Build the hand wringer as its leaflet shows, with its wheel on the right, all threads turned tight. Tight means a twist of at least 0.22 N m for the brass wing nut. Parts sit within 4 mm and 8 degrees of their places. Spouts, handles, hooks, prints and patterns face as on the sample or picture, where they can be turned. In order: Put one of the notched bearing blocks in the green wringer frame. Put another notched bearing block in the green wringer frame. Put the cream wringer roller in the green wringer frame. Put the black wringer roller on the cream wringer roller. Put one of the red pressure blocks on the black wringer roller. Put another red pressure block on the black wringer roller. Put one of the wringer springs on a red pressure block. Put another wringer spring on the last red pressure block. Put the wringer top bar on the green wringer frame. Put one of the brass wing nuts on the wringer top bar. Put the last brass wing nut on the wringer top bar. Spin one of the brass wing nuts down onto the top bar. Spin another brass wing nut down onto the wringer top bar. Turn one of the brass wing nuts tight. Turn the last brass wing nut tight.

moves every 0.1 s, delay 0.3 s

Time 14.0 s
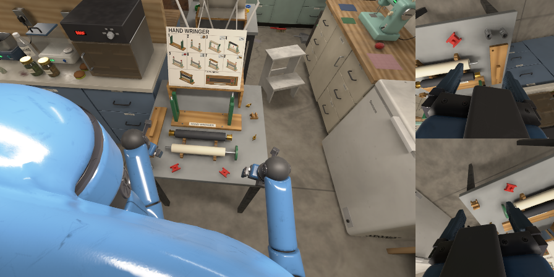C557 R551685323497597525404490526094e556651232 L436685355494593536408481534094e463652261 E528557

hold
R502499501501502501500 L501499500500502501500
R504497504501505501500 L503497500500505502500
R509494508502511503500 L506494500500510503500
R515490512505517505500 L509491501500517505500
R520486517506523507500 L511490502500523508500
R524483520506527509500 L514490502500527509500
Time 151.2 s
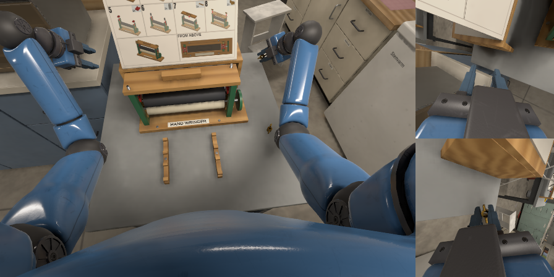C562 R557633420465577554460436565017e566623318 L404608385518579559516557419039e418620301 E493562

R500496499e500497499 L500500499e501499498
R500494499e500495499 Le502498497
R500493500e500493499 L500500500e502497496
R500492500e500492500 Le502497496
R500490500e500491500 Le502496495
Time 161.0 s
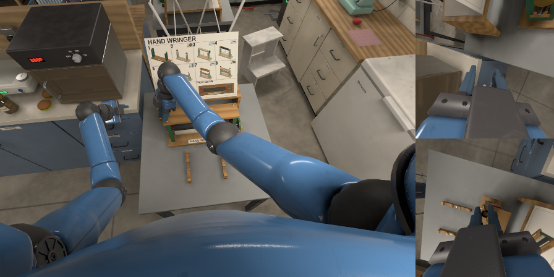C562 R452672369474595483446500584017e513615313 L404683385518579559516557419039e429640278 E493562

hold
R499500500
hold
R500499499
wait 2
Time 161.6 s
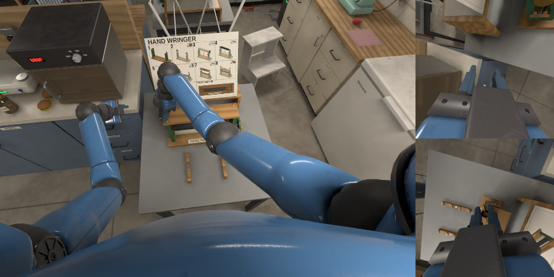C562 R452672369474595483446500584017e513615313 L404683385518579559516557419039e429640278 E493562

R501500500
R502501501
R503502501
R503502501
R503503500
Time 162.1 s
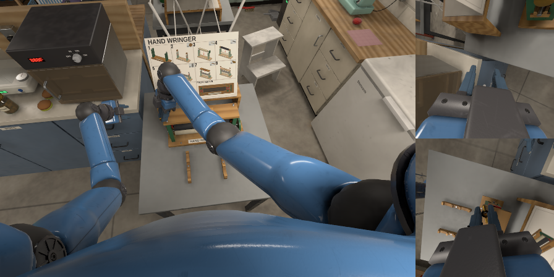C562 R452672368474595483446500584017e513615313 L404683385518579559516557419039e429640278 E493562

R503503500
R502504500
R501505500
R500505500
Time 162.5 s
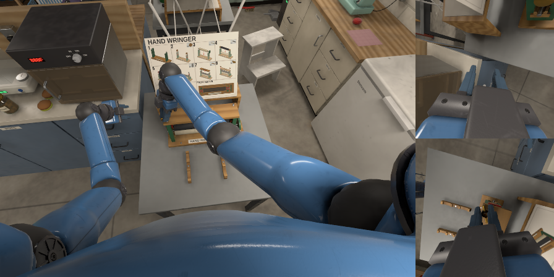C562 R453674369474595483446500584017e514616313 L404683385518579559516557419039e429640278 E493562

R500505500500500499500
R500504500
R501503499
R501504499
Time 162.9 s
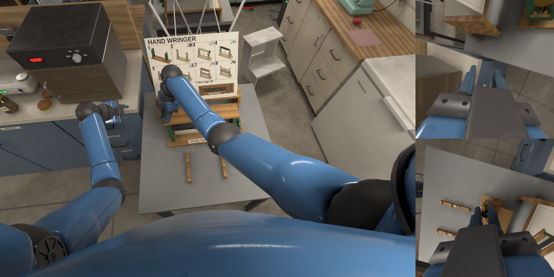C562 R454676369474595483446500584017e514616313 L404683385518579559516557419039e429640278 E493562

hold
R500500500500500500500
hold
hold
hold
